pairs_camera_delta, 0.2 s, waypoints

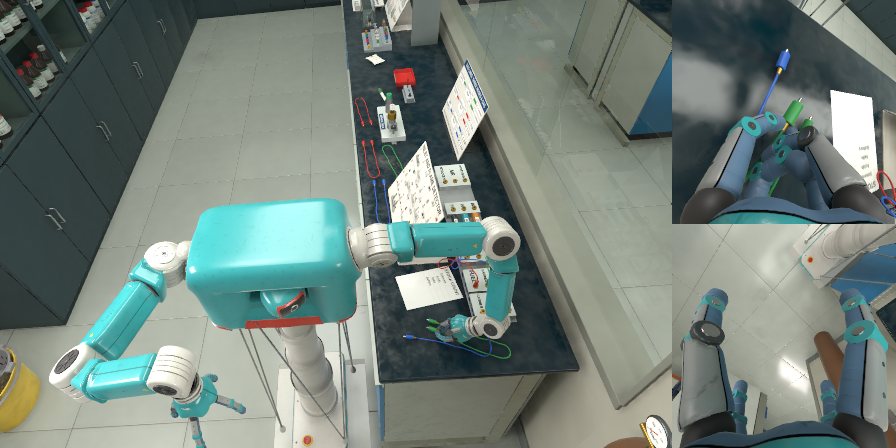R -275 403 932, 8 66 74, 100 -8 -5, 126, tips 0 -73 123, 72 0 123, 0 72 123, -72 0 123. L 343 355 1435, -59 29 75, -69 -66 -30, 0, tips 0 -17 96, 7 0 123, 0 16 69, -9 0 123. Base. Camera 2226, -8 -66 -74

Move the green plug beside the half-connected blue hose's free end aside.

R: position x=+0 y=+0 z=+0 thumb thumb_x=+0 thumb_y=+0 thumb_z=+0 | L: position x=-1 y=+20 z=-21 rotation rx=-0.7 ry=-5.7 rz=-6.3 thumb thumb_x=+0 thumb_y=-6 thumb_z=-11 index index_x=-9 index_y=+0 index_z=-5 middle middle_x=+0 middle_y=+1 middle_z=+10 ring ring_x=+8 ring_y=+0 ring_z=-4 | base forward=+0 left=+0 turn_left=+0.0
